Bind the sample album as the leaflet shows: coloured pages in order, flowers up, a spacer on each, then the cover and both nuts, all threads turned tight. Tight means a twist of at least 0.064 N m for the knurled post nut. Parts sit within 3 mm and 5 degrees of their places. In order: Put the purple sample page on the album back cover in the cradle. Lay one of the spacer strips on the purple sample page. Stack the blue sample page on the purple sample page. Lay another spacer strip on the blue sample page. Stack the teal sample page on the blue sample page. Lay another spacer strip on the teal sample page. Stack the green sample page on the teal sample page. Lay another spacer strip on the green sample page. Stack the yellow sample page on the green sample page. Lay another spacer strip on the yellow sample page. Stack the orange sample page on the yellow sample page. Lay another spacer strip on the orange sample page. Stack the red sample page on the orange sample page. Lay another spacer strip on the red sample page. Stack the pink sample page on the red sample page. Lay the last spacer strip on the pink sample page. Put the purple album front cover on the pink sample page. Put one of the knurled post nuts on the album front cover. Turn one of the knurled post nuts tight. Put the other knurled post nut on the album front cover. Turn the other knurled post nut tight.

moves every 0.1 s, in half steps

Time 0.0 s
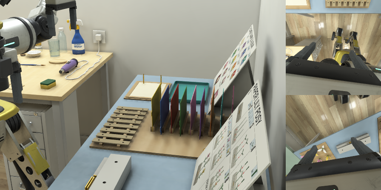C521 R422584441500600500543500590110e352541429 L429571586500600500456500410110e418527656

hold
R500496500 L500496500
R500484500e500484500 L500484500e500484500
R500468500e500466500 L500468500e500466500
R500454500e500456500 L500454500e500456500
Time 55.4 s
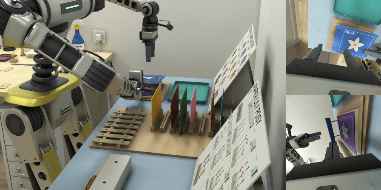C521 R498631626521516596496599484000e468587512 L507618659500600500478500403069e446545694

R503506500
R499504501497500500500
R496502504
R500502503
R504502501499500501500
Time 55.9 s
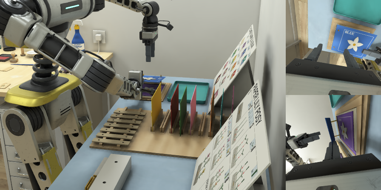C521 R498631627521517596496598483000e467588513 L507618659500600500478500403069e446545694

R503502500496500501500
R500502500
R499502499497500500500
hold
R500500500
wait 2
R500502500499500501500
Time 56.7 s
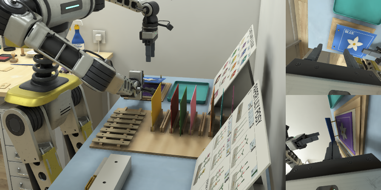C521 R498632627521520596496598481000e468587513 L507618659500600500478500403069e446545694

R500504503496500501500
R500508503490500501500
R500510503487500501500
R500510503489500503500
R500506503
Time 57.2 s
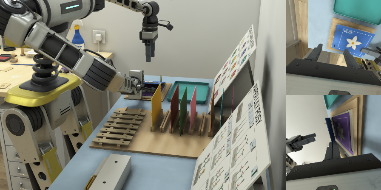C521 R498634627521528594494596473000e468587514 L507618659500600500478500403069e446545694

R501502501496500501500
hold
R500502500500500500500
R500502500
hold
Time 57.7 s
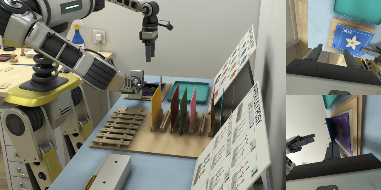C521 R498635627520529593493596472000e468586514 L507618659500600500478500403069e446545694

hold
R500500500500500500540 L500500500500500500460
R500500500500500500540 L500500500500500500460
R500500500499500501532 L500500500500500500463
hold
